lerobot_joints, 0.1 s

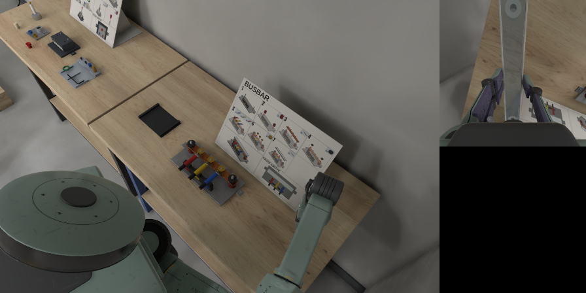R joints 78 114 -76 100 -64 98 -8, 660 -182 114, 1 -1 -100, -57 82 -1, 37. Torso joints 577. Base. Camera 222 -347 1086, 33 48 -82, 82 -57 0
{"j1.pos": 78.1, "j2.pos": 114.4, "j3.pos": -76.1, "j4.pos": 99.7, "j5.pos": -64.1, "j6.pos": 97.9, "j7.pos": -8.2, "grip.pos": 31, "t1.pos": 576.8, "forward.pos": 0.0, "left.pos": 0.0, "turn_left.pos": 0.0}

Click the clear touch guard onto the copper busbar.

{"j1.pos": 80.4, "j2.pos": 114.0, "j3.pos": -71.5, "j4.pos": 109.0, "j5.pos": -61.0, "j6.pos": 98.1, "j7.pos": -9.7, "grip.pos": 21, "t1.pos": 576.8, "forward.pos": 0.0, "left.pos": 0.0, "turn_left.pos": 0.0}
